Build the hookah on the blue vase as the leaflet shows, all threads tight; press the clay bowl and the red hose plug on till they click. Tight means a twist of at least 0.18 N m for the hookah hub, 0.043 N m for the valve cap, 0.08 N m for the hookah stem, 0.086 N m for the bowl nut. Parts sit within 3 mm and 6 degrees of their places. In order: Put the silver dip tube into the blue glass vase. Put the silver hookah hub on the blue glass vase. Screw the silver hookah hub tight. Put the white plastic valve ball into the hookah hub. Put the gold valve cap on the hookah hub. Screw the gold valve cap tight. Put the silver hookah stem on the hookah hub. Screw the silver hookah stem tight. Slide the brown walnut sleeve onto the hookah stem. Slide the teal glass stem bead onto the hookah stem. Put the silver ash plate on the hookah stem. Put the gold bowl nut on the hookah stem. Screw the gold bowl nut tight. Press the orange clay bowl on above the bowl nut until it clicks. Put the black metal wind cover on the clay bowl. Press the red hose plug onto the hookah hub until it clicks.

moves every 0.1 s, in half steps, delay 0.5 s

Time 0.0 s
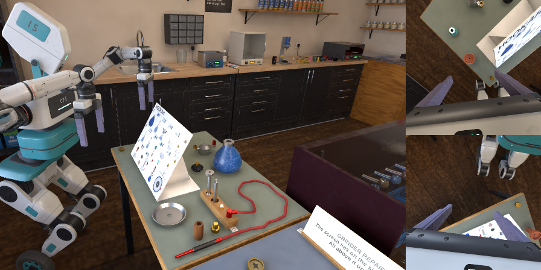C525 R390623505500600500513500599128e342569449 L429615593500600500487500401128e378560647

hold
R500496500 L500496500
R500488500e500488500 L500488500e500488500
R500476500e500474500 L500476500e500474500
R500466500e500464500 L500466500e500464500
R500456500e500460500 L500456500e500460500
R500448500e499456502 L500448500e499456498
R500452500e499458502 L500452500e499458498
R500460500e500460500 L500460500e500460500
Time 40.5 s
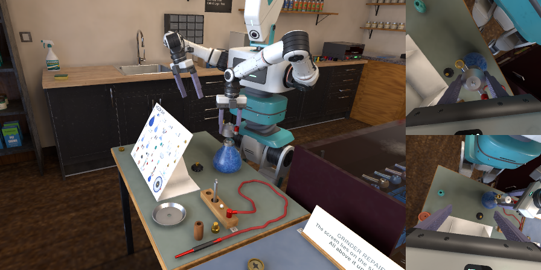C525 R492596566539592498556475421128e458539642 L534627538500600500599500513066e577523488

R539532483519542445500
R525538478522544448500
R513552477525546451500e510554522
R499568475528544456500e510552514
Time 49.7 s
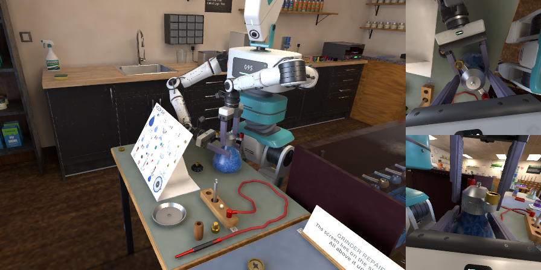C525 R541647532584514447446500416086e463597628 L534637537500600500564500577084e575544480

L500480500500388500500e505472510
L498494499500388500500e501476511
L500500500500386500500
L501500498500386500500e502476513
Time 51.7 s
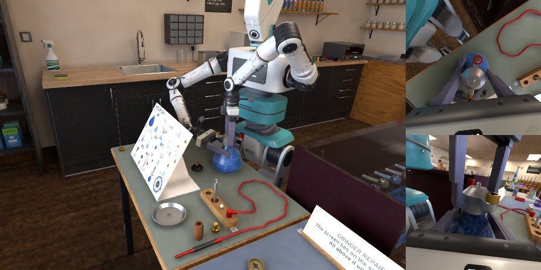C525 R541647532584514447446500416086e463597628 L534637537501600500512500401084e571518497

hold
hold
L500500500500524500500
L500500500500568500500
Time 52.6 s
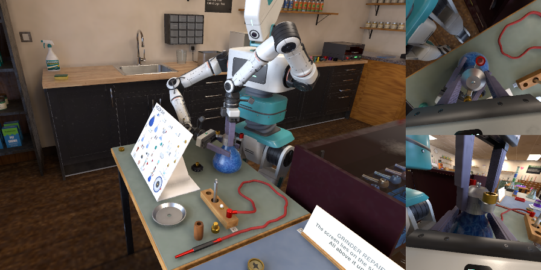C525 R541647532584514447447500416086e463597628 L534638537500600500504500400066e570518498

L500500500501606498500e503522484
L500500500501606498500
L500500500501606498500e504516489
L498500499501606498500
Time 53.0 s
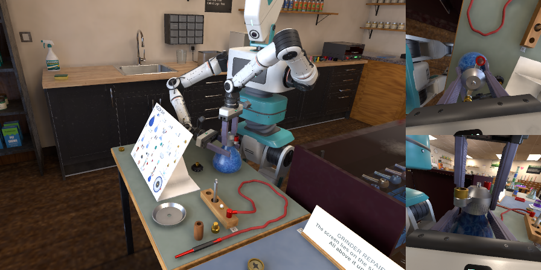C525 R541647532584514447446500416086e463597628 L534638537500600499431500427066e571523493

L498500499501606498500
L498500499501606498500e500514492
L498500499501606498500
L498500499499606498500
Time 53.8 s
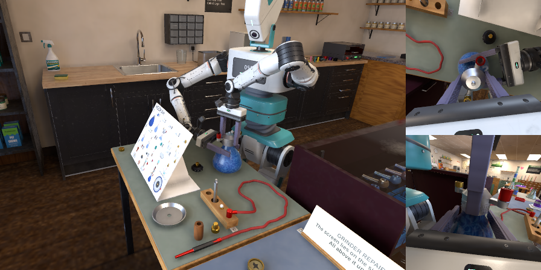C525 R541647532584514447446500416086e463597628 L534638537500600500431500573066e573531486

L498500501500606500500
L498500501500582500500
L498500501500538500500
L498500501500510500500
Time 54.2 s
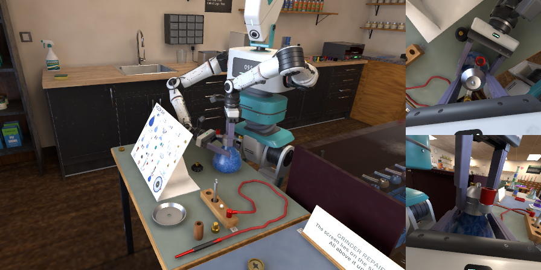C525 R541647532584514447446500416086e463597628 L534638537501600500505500600066e574535484

hold
hold
L498500501500498500518
hold
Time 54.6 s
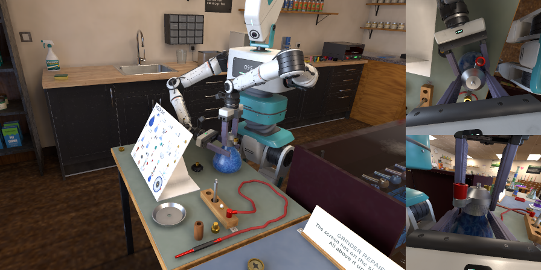C525 R541647532584514447446500416086e463597628 L534638537501600499566500575066e574537483

hold
hold
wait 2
L500488500500488500500
L501466498500468500500e514472502
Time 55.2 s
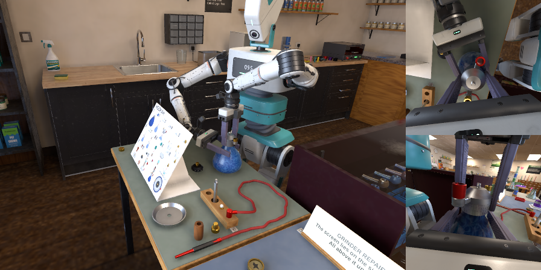C525 R541647532584514447446500416086e463597628 L534638537501600499567500574066e574537483

L501450498500454500500e520462504
L502446501500450500500e522464505
L502454501500434500500e519466508
L500466500500410500500e514466510
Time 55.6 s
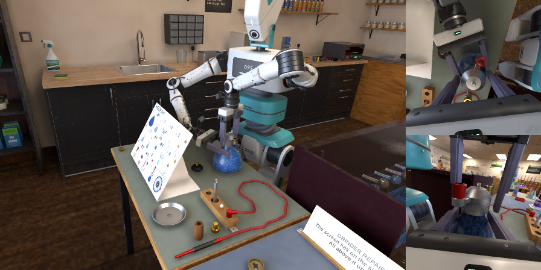C525 R541647532584514447446500416086e463597628 L534638537501600499566500575084e573537483

L500482500500394500500e506468514
L500494500500388500500e501472517
L500498500500388500500
L498500499500388500500e500472519
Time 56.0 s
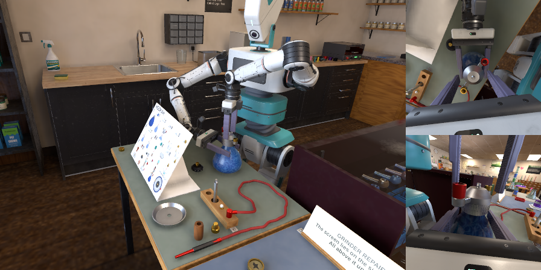C525 R541647532584514447446500416086e463597628 L534627537500600499536500593084e577530484

L500502500500386500500
L501500498500386500500e501468525
L501500498500388500500
L498500499499388502500e499466531
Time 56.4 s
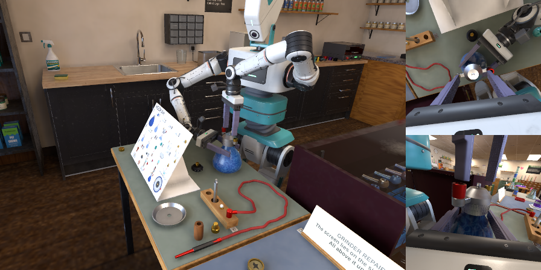C525 R541647532584514447446500416086e463597628 L534624537500600499458501591084e579523487

L500500500499388502500
L500500500500388500500e499464537
L500500500500388500500
L500500500500388500500
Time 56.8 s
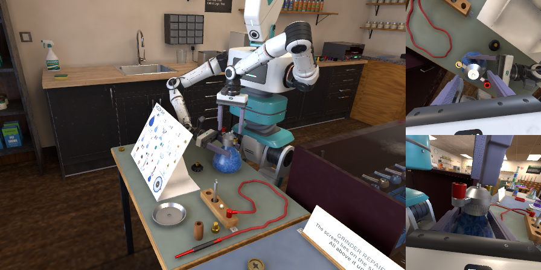C525 R541647532584514447446500416086e463597628 L534624537501600499404501527084e579517492

L501500498500388500500e499466550
L501500498499388502500
L500500500499388502500
L500500500500388500500
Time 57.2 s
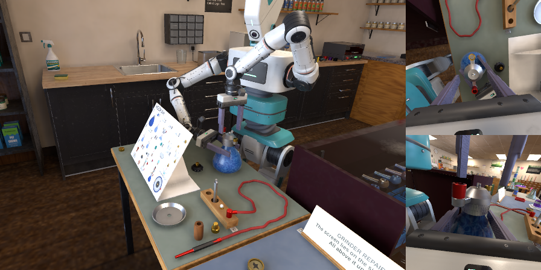C525 R541647532584514447446500416086e463597628 L534624537501600500417500444084e579509499

L500500500500388500500
L500500500500388500500
L500500500500388500500e494484548
L498500499500388500500e495494522
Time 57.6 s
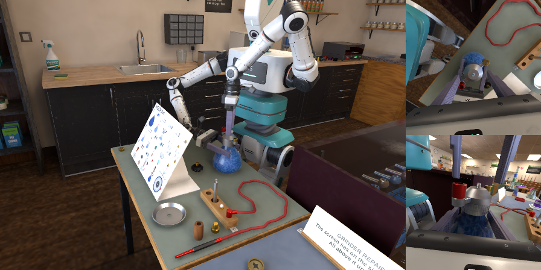C525 R541647532584514447446500416086e463597628 L534624537500600500488500401084e578502510

L499514498498388499500e488504511
L501536498500388500500e470516508
L500550500500410500500e460522507
L502554501500448500500e456528506
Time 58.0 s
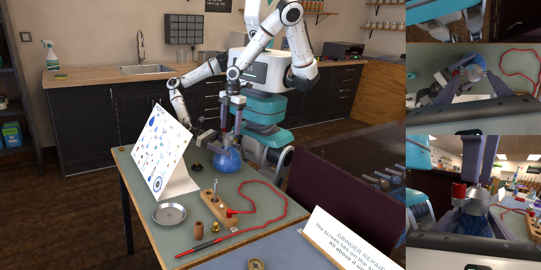C525 R541647532584514447446500416086e463597628 L534624537500600500568500426084e577497522

L500546500500478500500e464526502
L500532500500492500500e473520498
L500520500500498500478e484512497
L500508500e494506498
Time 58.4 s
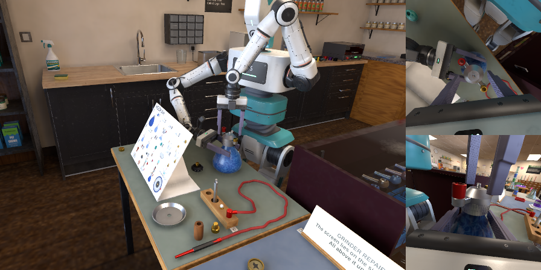C525 R541647532584514447446500416086e463597628 L534629537500600500600500501084e574497526

hold
hold
hold
hold
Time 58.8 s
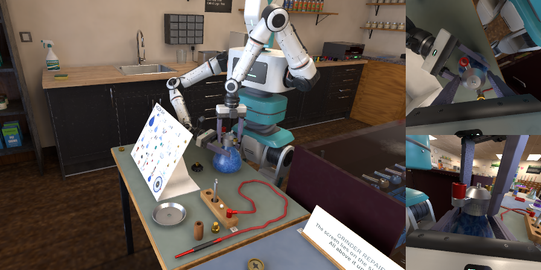C525 R541647532584514447446500416086e463597628 L534638537501600500598499518084e566503527

L500500500500524500500
L500500500500566500500
L500500500500594500500
L500500500500602500500
L500500500500602500500e509520442
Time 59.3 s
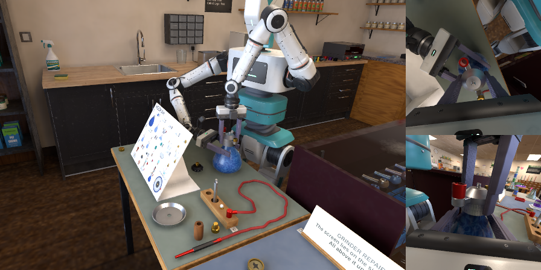C525 R541647532584514447446500416086e463597628 L534638537501600500598499518065e565503526

L500500500502602499500
L500500500502602499500
L500500500500602500500
L500500500502602501500
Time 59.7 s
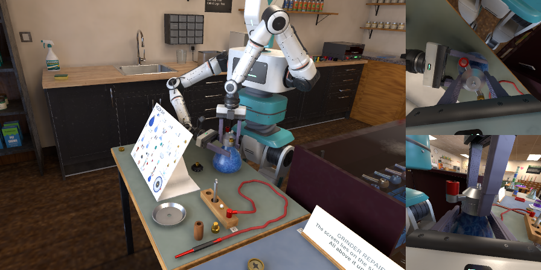C525 R541647532584514447446500416086e463597628 L534638537500600499597499475065e566504522

L500500500502602499500e508526461
L500500500502602499500
L500500500502602501500
L500500500502602499500
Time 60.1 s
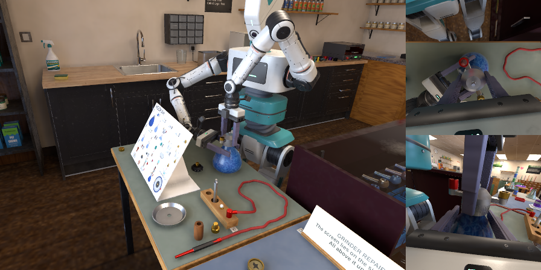C525 R541647532584514447446500416086e463597628 L534638537501600499551499414065e568510510

L500500500502602499500
L500500500502598499500e505522476
L500500500501590498500
L500500500501576498500
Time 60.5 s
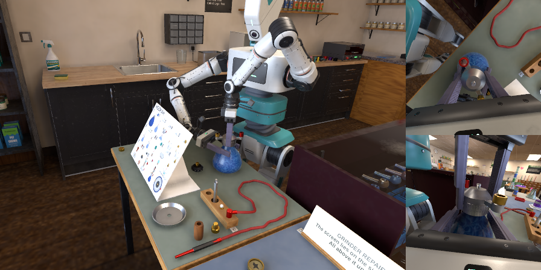C525 R541647532584514447446500416086e463597628 L534638537500600499475499403065e569515501

L500500500501562498500
L500500500500546500500
L499500502500524500500
hold
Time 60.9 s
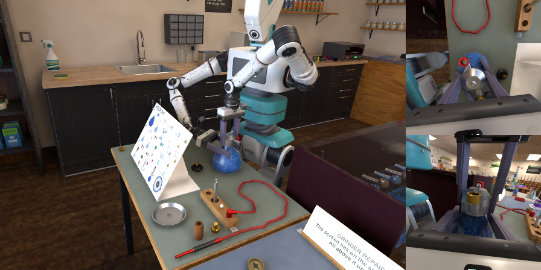C525 R541647532584514447446500416086e463597628 L534639537500600499414499448065e571521495

hold
L500500500501502498518
hold
hold
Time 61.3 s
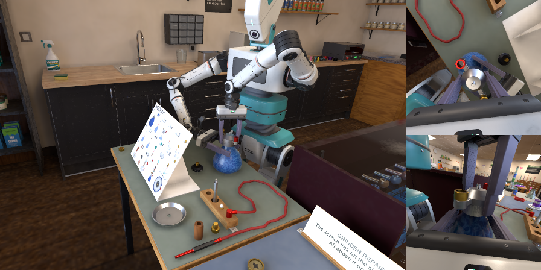C525 R541647532583514446446500416085e463597628 L534638537500600500400500491066e571524492

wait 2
L500502500
L500498500
L500486500
L500468500
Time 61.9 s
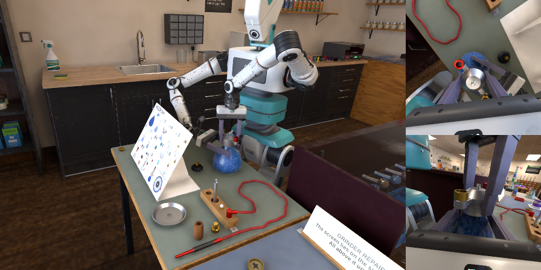C525 R541647532583514446446500416085e463597628 L534638537500600499400500494069e571524492

L500446500
L499430498e540466498
L500420494e546464499
L499416489500498500460
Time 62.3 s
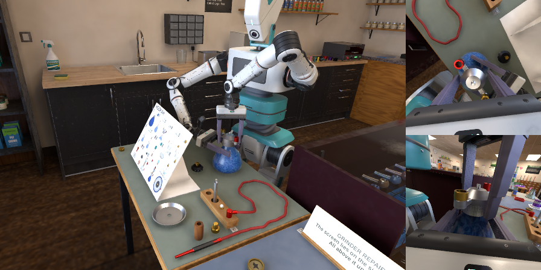C525 R541647532583514446446500416085e463597628 L534638537501600499400501495084e571524492

L497414476500492500460
L494418458500488500460
L489440432500482500460
L488468410500478500480e544506478
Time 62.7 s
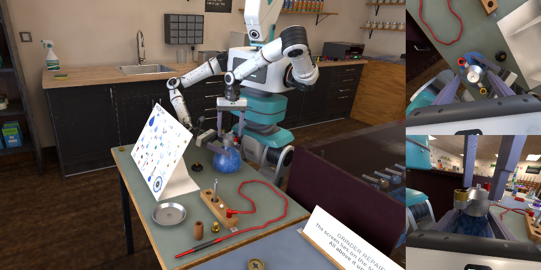C525 R541647532583514446446500416085e463597628 L534627537500600500400500495084e577519491

L487494398501476498500e534514477
L487512393498476499500e524522476
L487524393498476499500e518528476
L486530395498478499500e511530478
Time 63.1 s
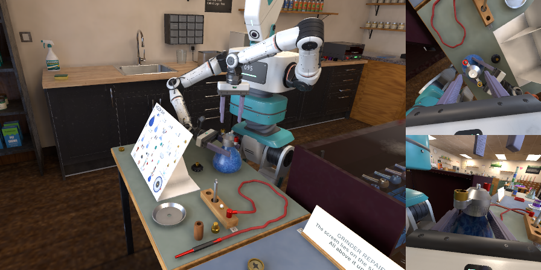C525 R541647532583514446446500416085e463597628 L533608531500600500401500490056e589514489

L485534397498478499500e504530480
L485536397498478501500e503540476
L485536399498478501500e502550473
L487536398500478500500e494544479
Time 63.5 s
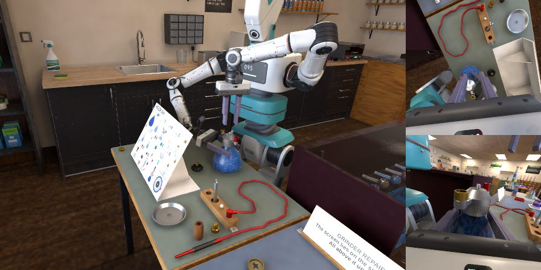C525 R541647532583514446446500416085e463597628 L531605510500600500404500472036e598517484

L487538400500478500500e491544483
L486544404498480501500e487554481
L488558410498482501500
L488572421498484501500
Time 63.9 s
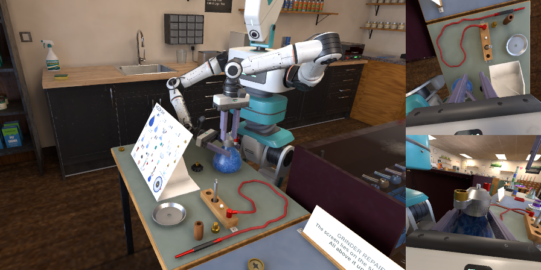C525 R541647532583514446446500416085e463597628 L528612487501600500410501456036e599525478

L490584436498486501500
L491590453498490501500
L494586473498494501500
L496576486
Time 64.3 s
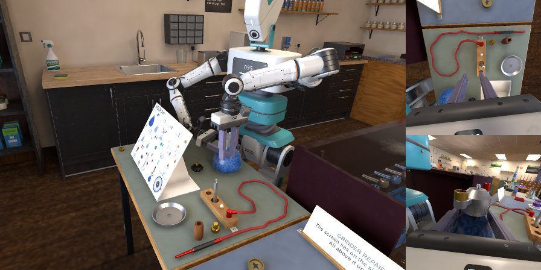C525 R541647532583514446446500416085e463597628 L525621465501600501418501442036e597536474

L498556493
L499536498
L498516499
hold
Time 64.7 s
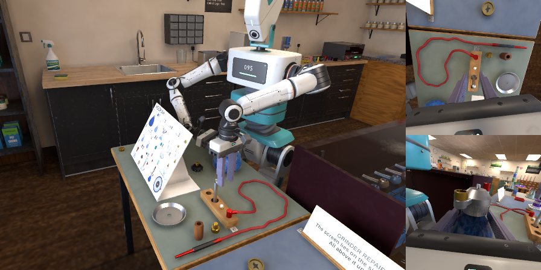C525 R541647532583514446446500416085e463597628 L523639451501600500425501434036e591548472

hold
L496512507502498501500
L494526513
L496536511
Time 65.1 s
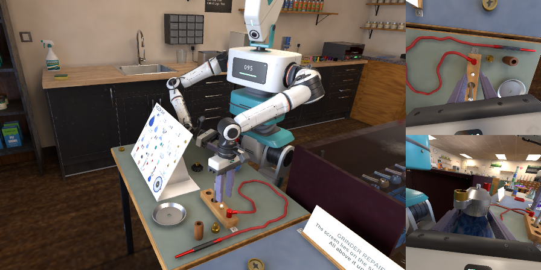C525 R541647532583514446446500416085e463597628 L523652449500600500426500433036e588555472

L498538508e488510505
L499534504e486510504
L498526501e493516502
L500516500e500512500
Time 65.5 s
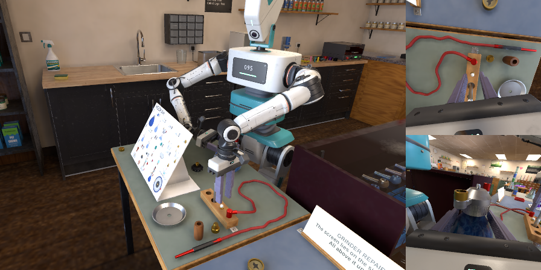C525 R541647532583514446446500416085e463597628 L523653449500600500426500432036e588556472

Le498504499
hold
L500502500500500500472
hold
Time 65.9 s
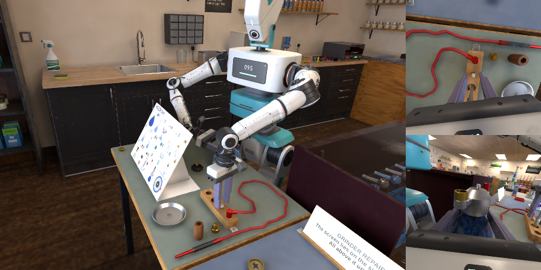C525 R541647532583514446446500416085e463597628 L522661451500600500427500432036e585559473

hold
hold
hold
hold
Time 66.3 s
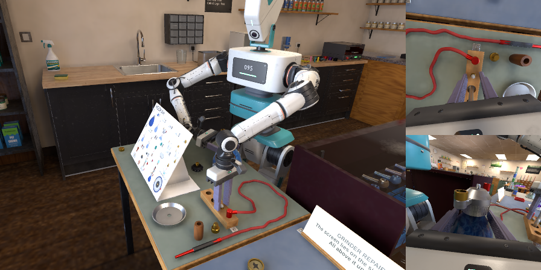C525 R541647532583514446446500416085e463597628 L522663451500600500426500432036e585561473

L501500498500500500497
L501500498500500500497
L500500500500500500497
L500500500500500500497
L500500500500500500505
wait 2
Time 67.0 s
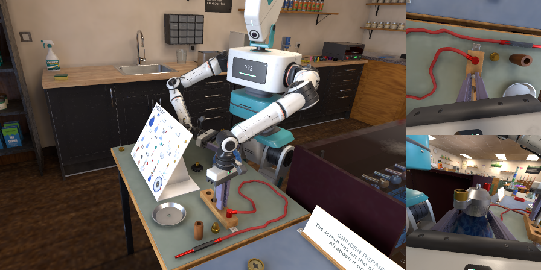C525 R541647532583514447446500416085e463597628 L522663451500600500426500432011e585561473

L498484499
L498464499
L500442500
L501426502
L500416506501504498500
L501412511501506498500
L501408517500510500500
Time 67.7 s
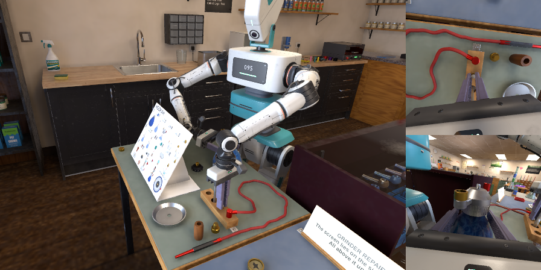C525 R541647532583514447446500416085e463597628 L522661451500600500426500432011e585560473

L500406527502516501500e519446506
L501412551502528499500
L503426572501536498500
L506448592500542500500
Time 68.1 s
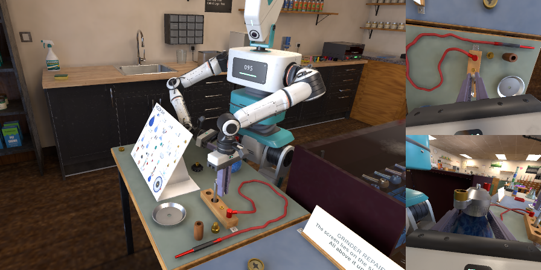C525 R541647532583514447446500416085e463597628 L522646452500600500426500433011e589551472

L506468604502544499500
L506484611502544499500
L505492612502544499500
L505498612502544501500e486480512
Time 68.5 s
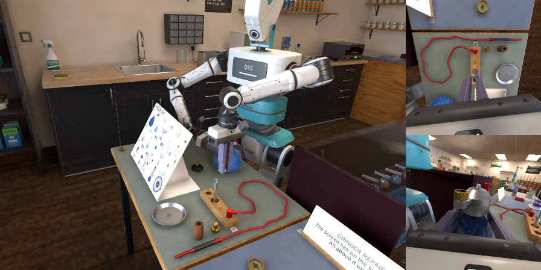C525 R541647532583514447446500416085e463597628 L522625459500600500417500444011e594540473

L505502612502542501500
L505502612501542498500
L505504612502542499500
L505506612502542501500
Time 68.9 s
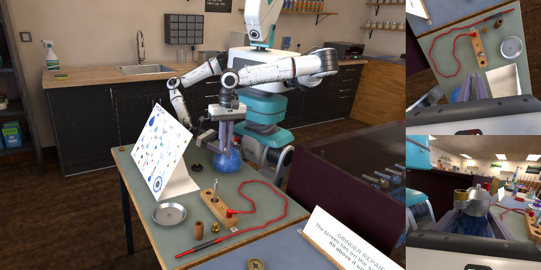C525 R541647532583514447446500416085e463597628 L524617481500600500404500474011e597534475

L506506611502542501500
L506506611502540501500e443486535
L505506608502540499500
L504510597502536501500
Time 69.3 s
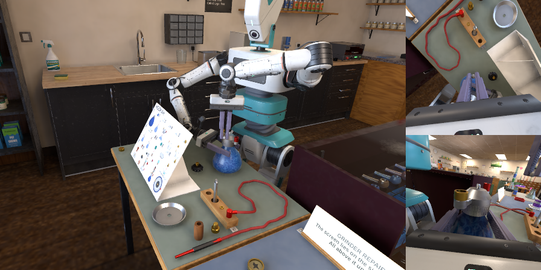C525 R541647532583514447446500416085e463597628 L525617506500600499400500507011e591530478

L505516581502530501500
L503522551502518501500
L501522523502508501500
L500514506
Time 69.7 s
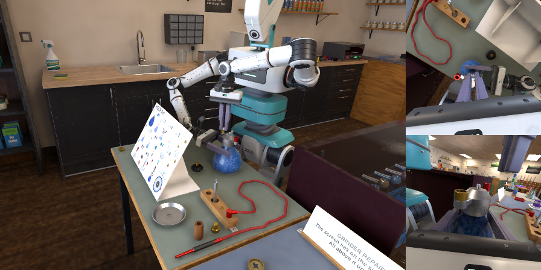C525 R541647532583514447446500416085e463597628 L526618531500600500407500538011e580527484

hold
hold
L501510498
L502518499499500498500
